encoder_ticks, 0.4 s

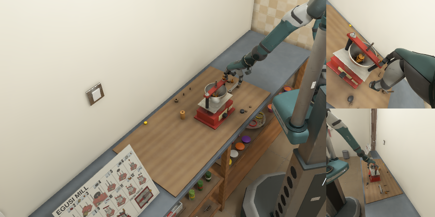R joints -45 13 137 -7 0, 358 316 247, 0 0 -100, 71 70 0, 40, tips 15 8 124, 15 82 126, 6 44 74. Torso joints 739. Base. Camera -890 777 1378, 70 -4 -71, -14 -99 -8
1540,2195,3611,1964,2049,40,15,8,124,15,82,126,6,44,74,739,0,0,2048

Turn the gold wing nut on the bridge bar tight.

1526,2215,3581,1975,2051,41,16,8,124,16,86,125,6,44,74,739,0,0,2048
